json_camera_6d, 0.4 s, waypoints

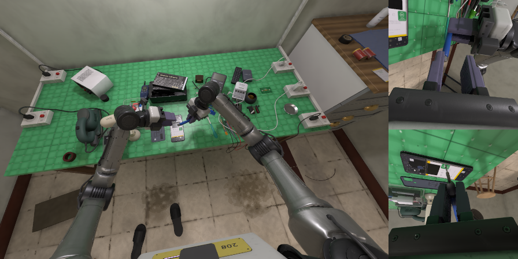R -14 -52 642, -43 57 70, 61 76 -24, 12. L -103 -44 564, 78 -1 63, 54 -49 -68, 28. Camera 667, 0 -40 -92
{"right": {"position": [-0.014, -0.052, 0.642], "rotation": [0.667, -0.326, 0.671, 0.609, 0.757, -0.238], "gripper": 0.012}, "left": {"position": [-0.103, -0.044, 0.564], "rotation": [-0.319, -0.869, 0.378, 0.544, -0.494, -0.678], "gripper": 0.028}}

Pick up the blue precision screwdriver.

{"right": {"position": [-0.014, -0.049, 0.628], "rotation": [0.775, -0.013, 0.631, 0.324, 0.867, -0.380], "gripper": 0.010}, "left": {"position": [-0.103, -0.044, 0.564], "rotation": [-0.321, -0.867, 0.382, 0.549, -0.499, -0.670], "gripper": 0.028}}
